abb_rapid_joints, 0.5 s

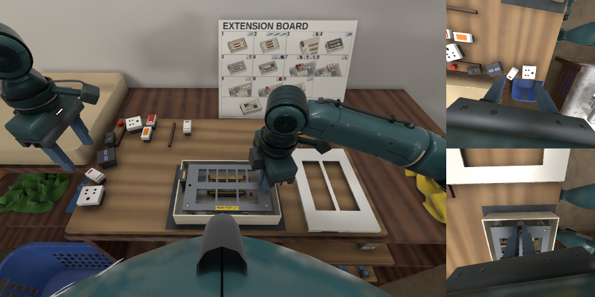R joints 63 33 -73 116 71 -100 156, 377 -98 78, -1 1 -100, -98 -19 0, 8. L joints 94 68 -91 116 93 -92 -48, 397 297 164, -1 0 -100, -99 11 0, 58. Torso joints 379. Base. Head 0 49. Camera 107 0 504, 66 0 -75, 0 -100 0
T_ROB_R: MoveAbsJ [62.8,33.4,-72.6,115.6,70.6,-100.5,155.8], vmax, fine, tool0;
T_ROB_R: g_MoveTo 7.9;
T_ROB_L: MoveAbsJ [93.8,68.0,-91.1,116.4,92.8,-91.6,-47.6], vmax, fine, tool0;
T_ROB_L: g_MoveTo 58.2;
Set_torso [379.1];
Set_base [0.0,0.0,0.0];
Set_head [-0.2,48.8];

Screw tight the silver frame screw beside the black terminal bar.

T_ROB_R: MoveAbsJ [67.5,34.2,-78.0,115.3,73.2,-96.5,100.3], vmax, fine, tool0;
T_ROB_R: g_MoveTo 22.9;
T_ROB_L: MoveAbsJ [93.8,68.0,-91.1,116.3,92.7,-91.5,-47.7], vmax, fine, tool0;
Set_head [-0.3,48.7];
